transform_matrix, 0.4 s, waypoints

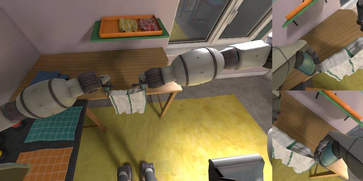R 533 -96 178, -1 0 -100, 100 5 -1, 0, tips 23 50 151, 30 69 153, 6 70 153. L 538 142 178, -1 0 -100, -100 5 1, 0, tips 22 -52 151, 30 -71 154, 6 -65 152. Base. Head -6 54. Camera 114 -7 748, 58 -6 -81, -10 -100 0
right matrix: -0.048 0.999 -0.014 0.533 0.999 0.048 0.003 -0.096 0.004 -0.013 -1.000 0.178; gripper: 0.000; thumb: 0.023 0.050 0.151; index: 0.030 0.069 0.153; middle: 0.006 0.070 0.153
left matrix: -0.050 -0.999 -0.008 0.538 -0.999 0.050 -0.001 0.142 0.001 0.008 -1.000 0.178; gripper: 0.000; thumb: 0.022 -0.052 0.151; index: 0.030 -0.071 0.154; middle: 0.006 -0.065 0.152
base: 0.000 0.000 0.000
head: -0.099 0.951

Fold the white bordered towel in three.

right matrix: -0.048 0.999 0.012 0.561 0.999 0.048 0.004 -0.096 0.004 0.012 -1.000 0.129; thumb: 0.025 0.073 0.141; index: 0.029 0.052 0.146; middle: 0.006 0.064 0.150
left matrix: -0.055 -0.998 0.017 0.565 -0.998 0.055 -0.003 0.142 0.002 -0.017 -1.000 0.129; thumb: 0.025 -0.075 0.141; index: 0.029 -0.053 0.147; middle: 0.007 -0.062 0.150
head: -0.097 0.951
